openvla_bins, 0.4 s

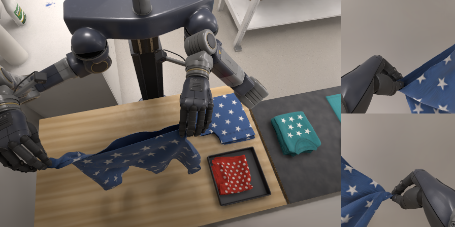R -300 115 475, 38 83 41, 39 26 -88, 0, tips 15 41 125, 22 52 126, 9 53 127, -13 47 122, -28 49 109. L 37 46 510, -9 93 37, 8 -36 93, 0, tips 15 -42 124, 22 -51 126, 4 -47 125, -13 -47 122, -28 -49 110. Base. Camera 1852, 1 -40 -92

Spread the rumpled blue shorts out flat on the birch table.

128 128 128 128 128 128 0 128 128 128 128 128 128 128 128 128 128 128 128 128 128 128 128 128 128 128 128 128 2 128 128 128 128 128 128 128 128 128 128 128 128 128 128 128 128 128 128
